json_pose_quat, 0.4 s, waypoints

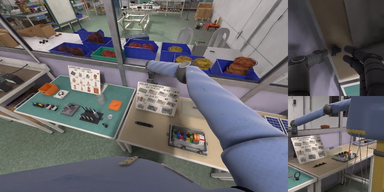R 923 138 54, 0 0 -100, -93 36 0, 41, tips 0 -32 177, 15 31 178, -15 31 178. Base. Camera 134 17 906, 62 16 -77, 24 -97 0
{"arm": {"position": [0.923, 0.138, 0.054], "rotation": [0.001, 0.565, -0.825, -0.001], "gripper": 0.041, "thumb": [0.000, -0.032, 0.177], "index": [0.015, 0.031, 0.178], "middle": [-0.015, 0.031, 0.178]}, "base": [0.000, 0.000, 0.000]}

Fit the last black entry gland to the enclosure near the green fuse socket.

{"arm": {"position": [0.924, 0.139, 0.028], "rotation": [0.000, 0.565, -0.825, 0.000], "gripper": 0.039, "thumb": [0.000, -0.032, 0.176], "index": [0.015, 0.029, 0.178], "middle": [-0.015, 0.030, 0.178]}}
